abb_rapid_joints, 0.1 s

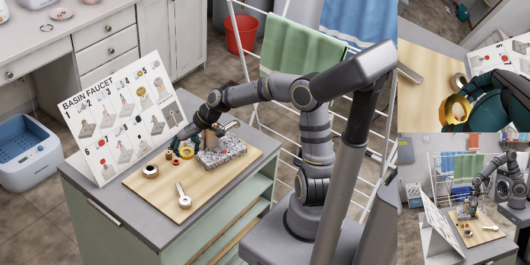R joints 42 19 43 112 30 34 -75, 486 63 97, 0 0 -100, 65 76 0, 41, tips 13 11 105, 20 65 105, 4 64 105. Torso joints 536. Base. Camera -319 912 1212, 50 -56 -66, -75 -66 0
MoveAbsJ [42.4,18.9,42.9,112.1,29.9,33.9,-75.1], vmax, fine, tool0;
g_MoveTo 40.8;
Set_thumb [13.2,11.0,104.6];
Set_index [19.8,64.5,105.4];
Set_middle [4.0,64.3,105.2];
Set_torso [536.1];
Set_base [0.0,0.0,0.0];

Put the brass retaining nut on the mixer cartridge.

MoveAbsJ [47.6,15.5,42.9,99.1,28.0,56.7,-79.4], vmax, fine, tool0;
g_MoveTo 26.3;
Set_thumb [15.6,43.7,95.5];
Set_index [18.1,48.1,102.2];
Set_middle [4.3,47.2,99.9];
Set_base [-0.1,-0.1,0.0];
